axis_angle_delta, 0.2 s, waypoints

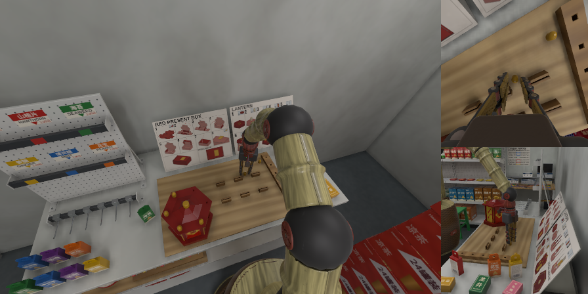R 649 -23 50, 0 0 -100, -23 -97 0, 29. Camera 57 183 945, 66 -7 -75, -11 -99 0

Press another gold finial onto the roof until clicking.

position: 0.1 0.0 -1.4; rotation: -0.01 -0.99 0.12 0.2
